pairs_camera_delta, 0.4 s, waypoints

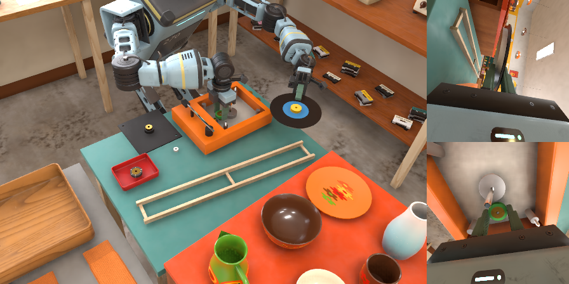R 27 -107 1467, -2 70 72, 57 60 -56, 38. L 297 -149 1401, -27 69 -67, 3 -69 -73, 13. Camera 1030, 3 -69 -72

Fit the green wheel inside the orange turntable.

R: position x=-1 y=+7 z=+8 rotation rx=+0.0 ry=-0.1 rz=+0.1 grip=-37 | L: position x=+0 y=-1 z=-1 rotation rx=-0.6 ry=-0.1 rz=+0.1 grip=-13
